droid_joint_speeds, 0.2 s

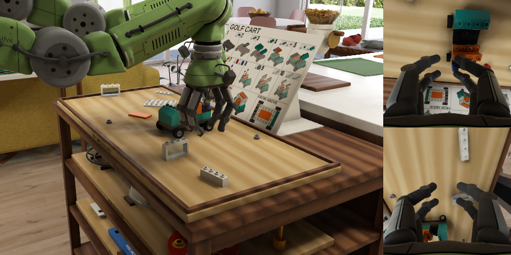R joints 6 -24 84 53 121 146 -65, 472 -240 103, 0 0 -100, -100 -1 0, 38, tips 19 -27 147, 18 27 146, -18 27 147, -18 -27 146. L joints -29 41 19 49 125 142 68, 581 -83 117, -2 0 -100, -7 100 0, 26, tips 18 21 146, 18 -21 147, -18 -21 147, -18 22 147. Torso joints 758. Base. Camera -14 -950 404, 50 80 -34, 85 -53 1

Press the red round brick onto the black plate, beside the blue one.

[0.00, -0.01, 0.00, 0.00, 0.00, 0.00, 0.00, 0.70, 0.000, 0.000, 0.000, 0.000, 0.000, 0.000, 0.000, 0.000, 0.000, 0.000, 0.000, 0.000, 0.01, -0.19, 0.37, 0.01, -0.33, 0.42, -0.34, 0.80, 0.000, 0.000, 0.000, 0.000, 0.000, 0.000, 0.000, 0.000, 0.000, 0.000, 0.000, 0.000, 0.000, 0.000, 0.000, 0.00]
